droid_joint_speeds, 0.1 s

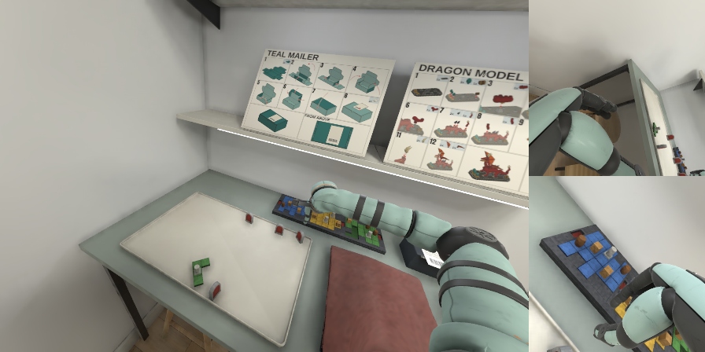R joints 28 89 -20 105 76 -85 104, 514 -504 75, 4 3 -100, 68 -73 1, 15, tips 13 20 105, 13 58 106, 5 37 62. L joints -58 9 37 137 154 -80 46, 164 295 115, 35 -92 15, -85 -24 47, 81, tips 13 10 103, 18 -89 104, 3 -90 105. Torso joints 165. Base. Head -33 18. Camera 194 -51 525, 71 -51 -49, -52 -84 12

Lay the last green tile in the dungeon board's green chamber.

[-0.03, -0.04, 0.06, 0.39, -0.01, 0.45, -0.96, 0.81, 0.000, 0.000, 0.000, 0.000, 0.000, 0.000, 0.000, 0.000, 0.000, 0.00, 0.00, 0.00, 0.00, 0.00, 0.00, 0.00, 0.00, 0.000, 0.000, 0.000, 0.000, 0.000, 0.000, 0.000, 0.000, 0.000, 0.000, 0.000, 0.000, 0.00, 0.00, 0.00]
